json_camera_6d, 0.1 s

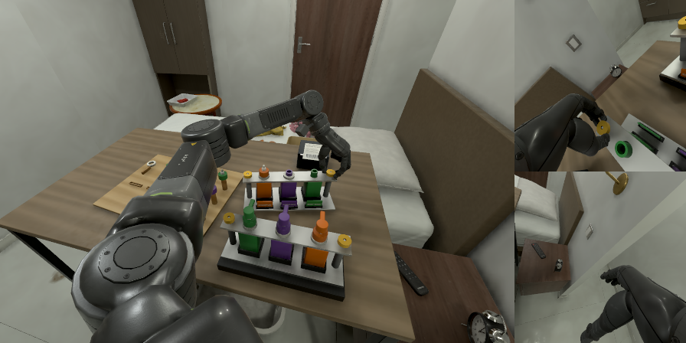R 489 242 2, 3 78 62, 81 -38 45, 96, tips 15 -12 123, 21 106 124, 4 106 125, -13 107 122, -28 104 102. L 233 -1 679, 3 78 62, -90 -24 35, 20, tips 15 -29 124, 24 -65 126, 6 -64 125, -10 -42 58, -22 -41 52. Base. Head 54 37. Camera 1397, -3 -78 -62
{"right": {"position": [0.489, 0.242, 0.002], "rotation": [-0.588, -0.490, 0.644, 0.809, -0.384, 0.446], "gripper": 0.096, "thumb": [0.015, -0.012, 0.123], "index": [0.021, 0.106, 0.124], "middle": [0.004, 0.106, 0.125], "ring": [-0.013, 0.107, 0.122], "little": [-0.028, 0.104, 0.102]}, "left": {"position": [0.233, -0.001, 0.679], "rotation": [-0.425, 0.576, -0.698, -0.905, -0.244, 0.349], "gripper": 0.020, "thumb": [0.015, -0.029, 0.124], "index": [0.024, -0.065, 0.126], "middle": [0.006, -0.064, 0.125], "ring": [-0.010, -0.042, 0.058], "little": [-0.022, -0.041, 0.052]}, "base": [0.000, 0.000, 0.000], "head": [0.942, 0.647]}

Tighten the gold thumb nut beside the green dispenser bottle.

{"right": {"position": [0.490, 0.242, 0.002], "rotation": [-0.588, -0.490, 0.644, 0.809, -0.384, 0.446], "gripper": 0.096, "thumb": [0.015, -0.012, 0.123], "index": [0.021, 0.106, 0.124], "middle": [0.004, 0.106, 0.125], "ring": [-0.013, 0.107, 0.122], "little": [-0.028, 0.104, 0.102]}, "left": {"position": [0.233, 0.000, 0.678], "rotation": [-0.625, 0.497, -0.602, -0.780, -0.368, 0.506], "gripper": 0.018, "thumb": [0.018, -0.029, 0.124], "index": [0.024, -0.063, 0.126], "middle": [0.006, -0.065, 0.125], "ring": [-0.009, -0.042, 0.059], "little": [-0.022, -0.040, 0.053]}, "base": [0.000, 0.000, 0.000], "head": [0.942, 0.647]}
